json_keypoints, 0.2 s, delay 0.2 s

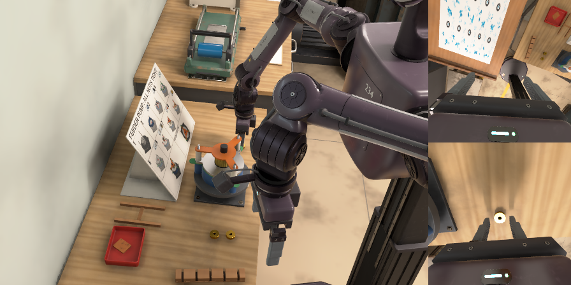R 269 -515 39, 0 0 -100, -26 -97 0, 44. L 414 297 542, 0 0 -100, 0 -100 0, 110. Base. Camera 611 836 1245, -13 -74 -66, -99 14 4
{"right": {"points": [269.5, -515.1, 159.4, 277.3, -483.9, 39.5, 261.1, -545.3, 39.3]}, "left": {"points": [414.6, 296.8, 661.6, 414.5, 231.9, 541.5, 414.5, 361.9, 541.6]}, "base": [0.0, 0.0, 0.000]}

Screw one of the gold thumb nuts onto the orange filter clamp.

{"right": {"points": [269.3, -514.9, 143.6, 277.2, -483.9, 23.7, 260.9, -545.4, 23.6]}, "left": {"points": [415.0, 296.8, 661.5, 414.8, 231.8, 541.5, 414.8, 361.8, 541.5]}}
